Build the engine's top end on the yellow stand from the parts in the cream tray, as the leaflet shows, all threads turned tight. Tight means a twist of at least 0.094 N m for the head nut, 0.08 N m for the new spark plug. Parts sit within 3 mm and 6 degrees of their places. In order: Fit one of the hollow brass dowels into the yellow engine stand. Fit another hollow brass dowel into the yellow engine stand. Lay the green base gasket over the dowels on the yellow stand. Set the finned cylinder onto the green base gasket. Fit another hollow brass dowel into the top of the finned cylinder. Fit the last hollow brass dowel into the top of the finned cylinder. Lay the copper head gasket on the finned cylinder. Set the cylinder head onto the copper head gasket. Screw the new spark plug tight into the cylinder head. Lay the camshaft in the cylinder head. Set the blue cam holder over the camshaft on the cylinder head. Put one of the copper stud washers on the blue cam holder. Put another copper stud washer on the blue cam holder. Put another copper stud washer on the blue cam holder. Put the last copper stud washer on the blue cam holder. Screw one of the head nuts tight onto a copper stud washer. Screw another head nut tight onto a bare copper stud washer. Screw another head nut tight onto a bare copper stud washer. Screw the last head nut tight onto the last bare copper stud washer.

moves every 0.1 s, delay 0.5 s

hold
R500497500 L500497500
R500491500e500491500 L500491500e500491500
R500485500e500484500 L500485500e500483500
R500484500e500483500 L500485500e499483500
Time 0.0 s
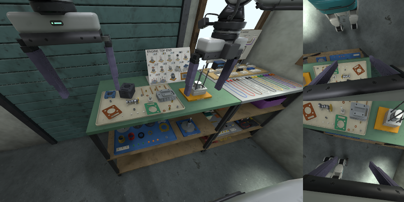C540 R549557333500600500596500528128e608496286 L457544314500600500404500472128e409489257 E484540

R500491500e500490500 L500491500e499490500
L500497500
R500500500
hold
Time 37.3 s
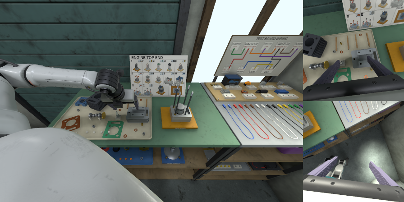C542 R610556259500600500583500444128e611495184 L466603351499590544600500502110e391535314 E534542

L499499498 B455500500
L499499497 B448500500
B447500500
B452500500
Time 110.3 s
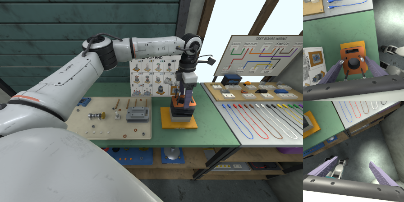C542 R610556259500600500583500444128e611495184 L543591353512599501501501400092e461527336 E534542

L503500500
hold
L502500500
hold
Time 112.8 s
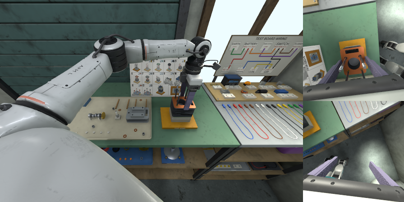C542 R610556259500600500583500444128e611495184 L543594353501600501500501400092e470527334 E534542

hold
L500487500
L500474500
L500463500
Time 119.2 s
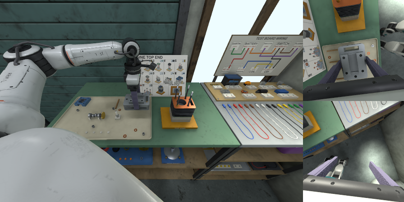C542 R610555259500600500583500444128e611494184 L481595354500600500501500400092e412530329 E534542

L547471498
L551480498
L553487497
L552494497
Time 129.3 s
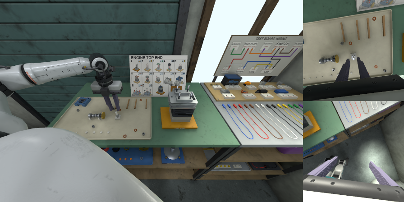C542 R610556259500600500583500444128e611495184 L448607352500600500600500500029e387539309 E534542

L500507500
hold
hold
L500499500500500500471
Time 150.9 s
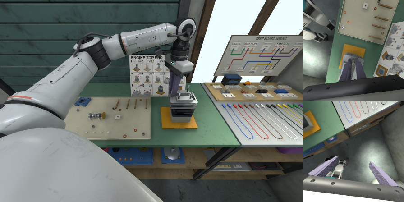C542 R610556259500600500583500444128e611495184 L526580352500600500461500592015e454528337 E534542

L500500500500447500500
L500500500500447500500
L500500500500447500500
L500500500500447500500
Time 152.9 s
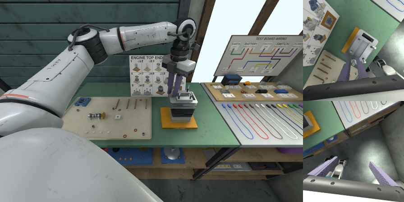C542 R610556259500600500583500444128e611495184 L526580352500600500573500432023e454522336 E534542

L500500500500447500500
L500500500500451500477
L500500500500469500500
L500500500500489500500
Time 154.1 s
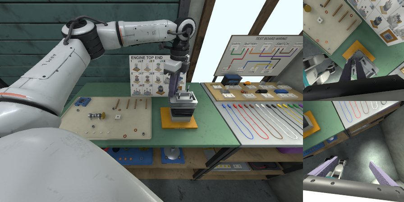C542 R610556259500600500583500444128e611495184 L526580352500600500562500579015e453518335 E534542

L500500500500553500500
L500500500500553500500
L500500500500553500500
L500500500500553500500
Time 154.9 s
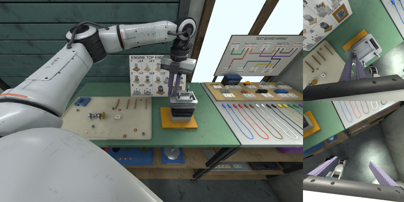C542 R610556259500600500583500444128e611495184 L526580352500600500582500442015e453521336 E534542

L500500500500553500500
L500500500500553500500
L500500500500553500500
L500499500500553500500
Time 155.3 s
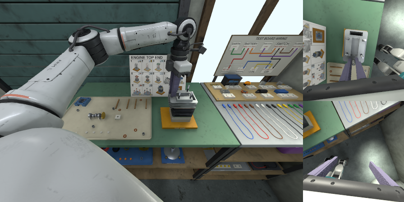C542 R610556259500600500583500444128e611495184 L526580352500600500516500401015e454523337 E534542

L500499500500553500500
L500499500500553500500
L500499500500552500500
L500499500500552500500
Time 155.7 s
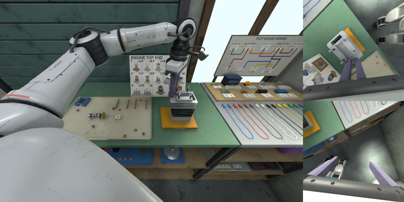C542 R610556259500600500583500444128e611495184 L526580352500600500440500420015e454524337 E534542

L500499500500553500500e501499500
L500499500500553500500
L500499500500553500500
L500499500500549500500
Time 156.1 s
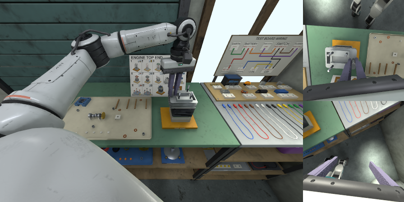C542 R610556259500600500583500444128e611495184 L526580352500600500401500488015e454526337 E534542

L500499500500531500500
hold
hold
hold
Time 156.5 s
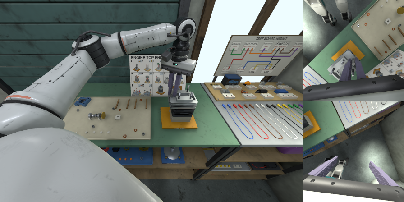C542 R610556259500600500583500444128e611495184 L526580352500600500416500555015e454526337 E534542

hold
hold
hold
L500498500
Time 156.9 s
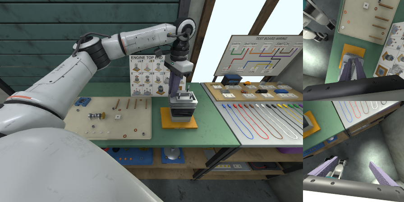C542 R610556259500600500583500444128e611495184 L526580352500600500460500592015e454527337 E534542

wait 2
L500498500500500500510
L500498500500496500508
L500498500500477500500
L500498499500458500500
L500498499500449500500
L500501500500447500500e499494499
L500501500500447500500
L500500500500447500500
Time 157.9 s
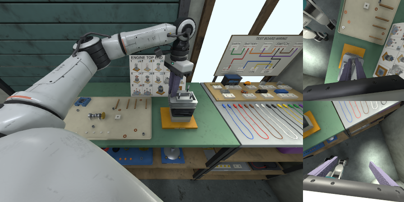C542 R610556259500600500583500444128e611495184 L526580352500600500457500590015e454527337 E534542

L500500500500447500500
L500500500500447500500
L500500500500448500500
L500500500500448500500
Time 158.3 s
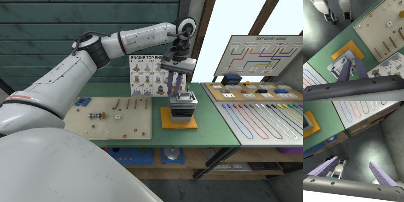C542 R610556259500600500583500444128e611495184 L526580352500600500409500541023e454526337 E534542

L500500500500447499500
L500500500500447499500
L500500500499447500500e499495499
L500501500499447500500
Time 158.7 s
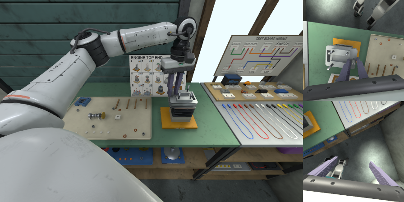C542 R610556259500600500583500444128e611495184 L526580352500600500407500462023e454525337 E534542

L500500500500448500500
L500500500500448500500
L500500500500447500500
L500500500500447500500
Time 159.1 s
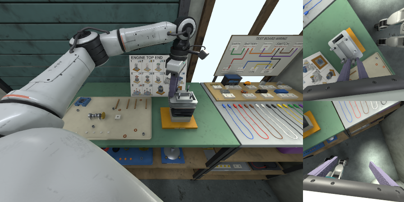C542 R610556259500600500583500444128e611495184 L526580352500600500463500407023e453524337 E534542

L500500500500447500500
L500500500500447500500e500492498
L500500500500448500500
L500499500500448500500
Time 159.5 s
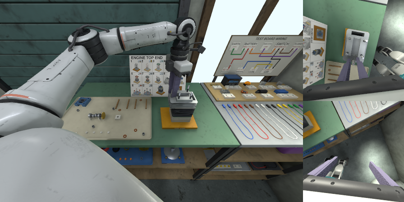C542 R610556259500600500583500444128e611495184 L526580352500600500541500409023e453522336 E534542

L500500500500447500500
L500500500500447500500
L500500499500447500500
L500500500500451500477
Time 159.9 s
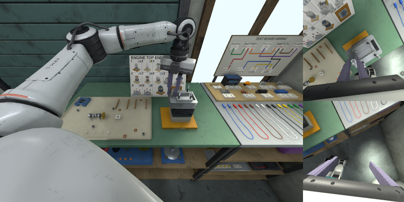C542 R610556259500600500583500444128e611495184 L526580352500600500594500466023e453520336 E534542

L500500500500469500500
hold
hold
L500500500499504500500
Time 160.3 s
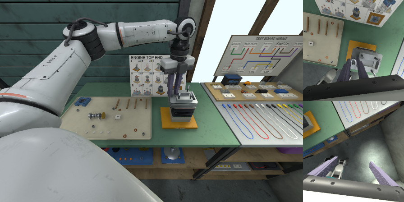C542 R610556259500600500583500444128e611495184 L526580352501600500590499544023e453518335 E534542

L500500500500523500500
L500500500500543500500
L500500500500552501500
L500500500500553500500
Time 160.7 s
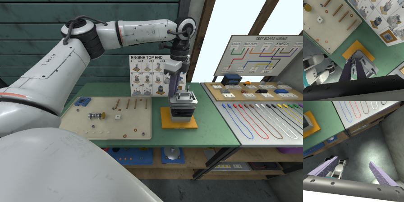C542 R610556259500600500583500444128e611495184 L526580352500600500559499580015e453517335 E534542

L500500500500553500500e499500500
L500500500500553500500
L500500500500554500500
L500500500500554500500
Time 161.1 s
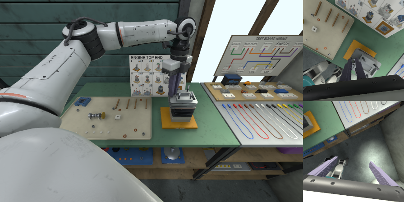C542 R610556259500600500583500444128e611495184 L526580352500600500583500556015e453519335 E534542

L501500500500553500500
L501500500500553500500
L501500500500554500500
L501500500500554500500
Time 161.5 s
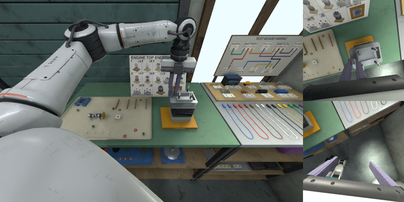C542 R610556259500600500583500444128e611495184 L526580352500600500598500479015e453520336 E534542

L501500500500553499500
L501500500500553499500
L501499500500554500500
L501499499500554500500e501500500
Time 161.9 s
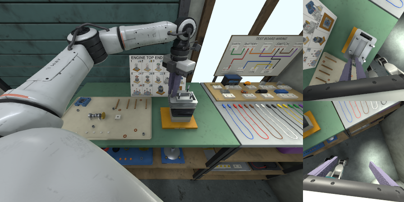C542 R610556259500600500583500444128e611495184 L526580352500600500552500414015e454522336 E534542

L501499499500553500500
L501499499500553500500
L501499499500554500500
L501499499500550500500
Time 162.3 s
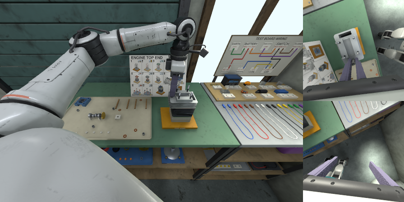C542 R610556259500600500583500444128e611495184 L526580352500600500474500404015e453524337 E534542

L500499499499531500500
L500499500500512500500
hold
hold
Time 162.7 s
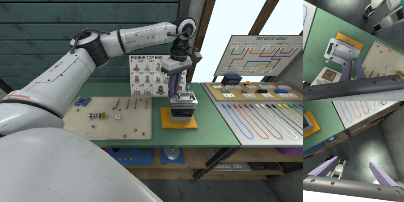C542 R610556259500600500583500444128e611495184 L526580352500600500412500453015e454525337 E534542

L500499500500500500510
L500499500500500500508
hold
hold
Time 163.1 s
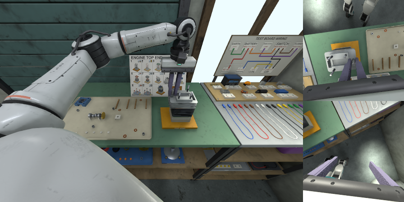C542 R610556259500600500583500444128e611495184 L526580352500600500400500498017e454526337 E534542

hold
hold
hold
hold
hold
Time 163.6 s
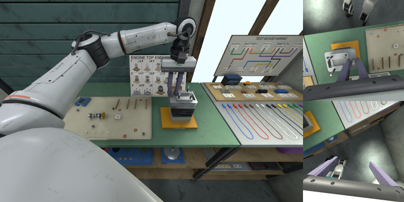C542 R610556259500600500583500444128e611495184 L526580352500600500400500499025e454526337 E534542

L500501500
L500502500
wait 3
L500488500
L500474500
L499464499
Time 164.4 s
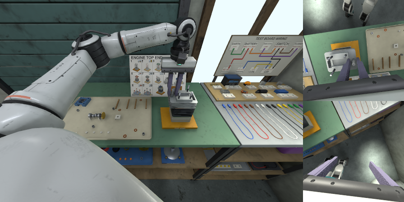C542 R610556259500600500583500444128e611495184 L526580352500600500400500499025e454526337 E534542

L495462500500500500540e499476494
L479476500499500500540e481477495
L462494500499500500540e463489498
L453510501498500500540e454504500
L451518501498501500540
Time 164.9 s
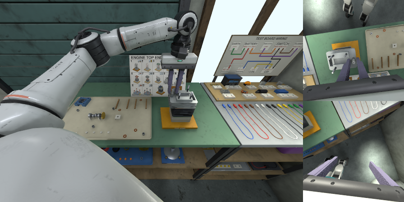C542 R610556259500600500583500444128e611495184 L526575352500600500400500499025e455524336 E534542

L451522500498501501536
L451522499
L450522500498500500500
L450521500498500500500
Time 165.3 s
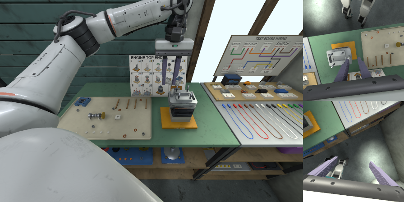C542 R610556259500600500583500444128e611495184 L517564352500600500400500499045e446516335 E534542

L450521500498500501500
L451522500
L451521500498500501500
L451521500
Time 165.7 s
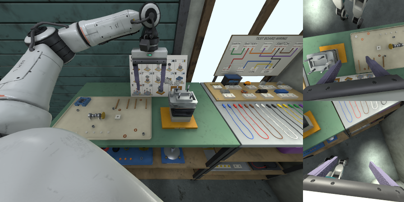C542 R610556259500600500583500444128e611495184 L496573352500600498400500500101e425522333 E534542

L451521500499500500500
L451522500499500500500
L450521500498500501500
L450521500
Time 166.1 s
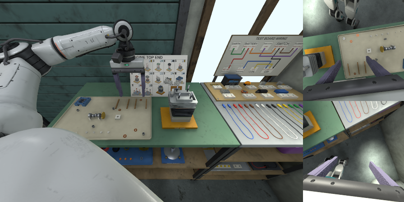C542 R610556259500600500583500444128e611495184 L474583352500600495400500500101e406530326 E534542

L451521500499500500500
L451522500498501500500
L454521500
L460520500499500501500
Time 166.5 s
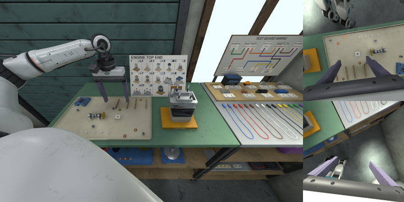C542 R610556259500600500583500444128e611495184 L455591352501600493400501500101e391537314 E534542

L472520500
L485519500
L494511500
hold
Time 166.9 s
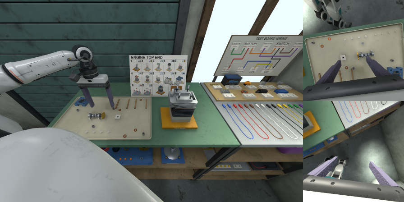C542 R610556259500600500583500444128e611495184 L430602352501600490400501501101e381540301 E534542

L500500500
hold
hold
L501510500500499500500
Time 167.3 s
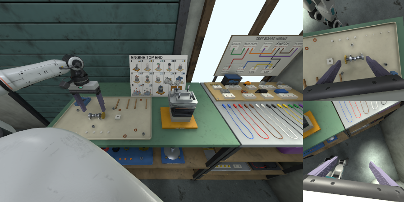C542 R610556259500600500583500444128e611495184 L417611352500599489400500501101e378541295 E534542

Re500499500 L501520501500498500500e501503502
L500520501500498500500
L500515501
L500508500
L500502500
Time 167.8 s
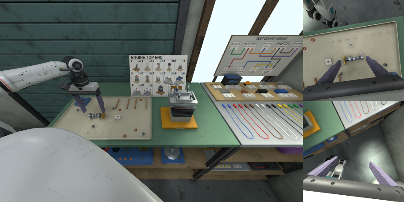C542 R610556259500600500583500444128e611495184 L417612352500599490400500501101e378541295 E534542

hold
L500500500500500500460
L500500500500500500460
L500500500500500500460
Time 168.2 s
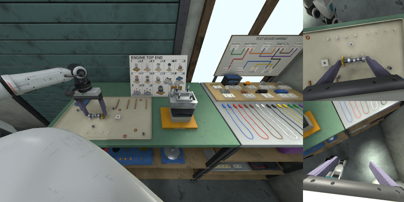C542 R610556259500600500583500444128e611495184 L417620352500599489400500498101e378541296 E534542

hold
L500500500500500500460
L500500500500500500490
L500500500500500500490
L500500500500500500490
hold
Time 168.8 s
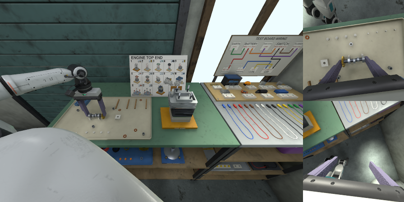C542 R610556259500600500583500444128e611495184 L417620352500599489400500498087e378541296 E534542

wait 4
L500489500
L502476500
L513468500
L525466500501500500500
L537469500
L544473500501500500500
L546475501
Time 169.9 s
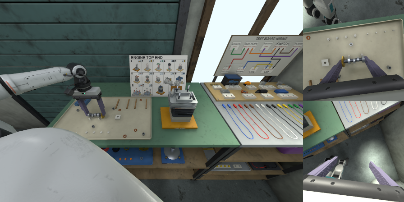C542 R610556259500600500583500444128e611495184 L417617352500599489400500498087e378541295 E534542

L547475500
L547475500501500499500
L547475500
L546475500501500500500e527487526
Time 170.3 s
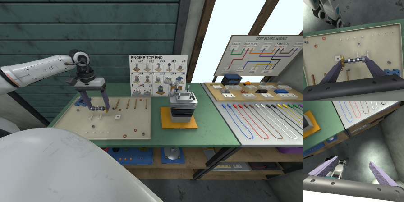C542 R610556259500600500583500444128e611495184 L429603352500600491400500498087e380540299 E534542

L547475501501500500500
L547475501502500500500
L546476500
L546475500501500499500
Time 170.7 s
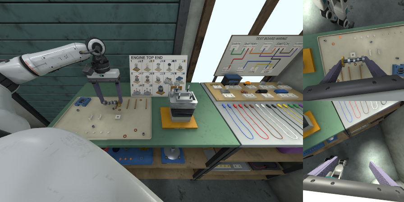C542 R610556259500600500583500444128e611495184 L450592352500600492400500498087e389538312 E534542

L546475500501500499500
L547475500
L547476500502501499500e542481512
L548478500e543481509
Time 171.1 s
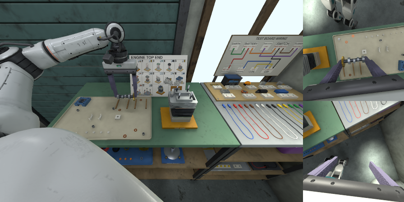C542 R610556259500600500583500444128e611495184 L470582352499600494400499498087e403531324 E534542

L548480500502500500500e546483506
L549483501e547486503
L551486501
L552489500502500499500
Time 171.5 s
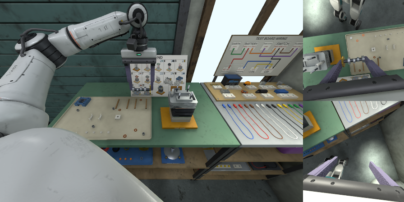C542 R610556259500600500583500444128e611495184 L491571353500600495400500498087e420525332 E534542

L551494500
L550498500502500499500
L546503500
L534512501
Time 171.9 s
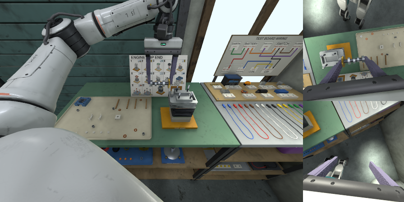C542 R610556259500600500583500444128e611495184 L513563353499600497400499499087e441517335 E534542

L520520501
L508524501
L502522501501500500500
L500513501
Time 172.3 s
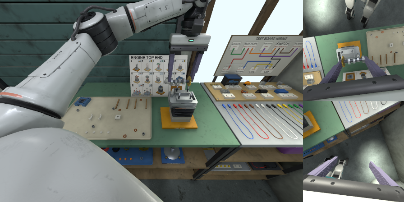C542 R610556259500600500583500444128e611495184 L535561353500600499400500499087e464514332 E534542

hold
hold
hold
hold
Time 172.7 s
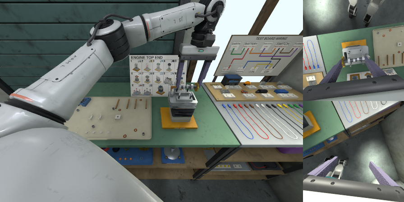C542 R610556259500600500583500444128e611495184 L543569353500600499400500499087e473517331 E534542

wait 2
L499507499
L499514498
L499515498
L500512499500501499500
L500509499
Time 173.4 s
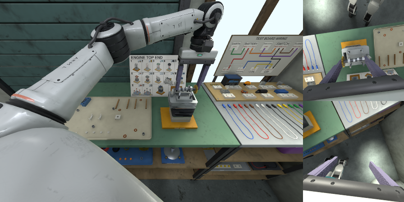C542 R610556259500600500583500444128e611495184 L543572353500600500400500499087e473519331 E534542

L500507500
L500504499
hold
L500500499499499500500
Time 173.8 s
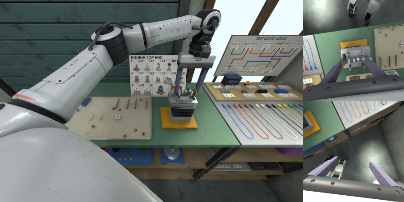C542 R610556259500600500583500444128e611495184 L543576352500600500400500499087e472521332 E534542

hold
hold
L500500499500500500510
L500500499500500500505
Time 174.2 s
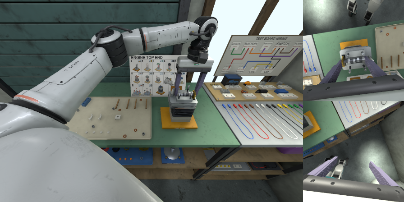C542 R610556259500600500583500444128e611495184 L543580352500600500400500500087e471523333 E534542

hold
hold
hold
hold
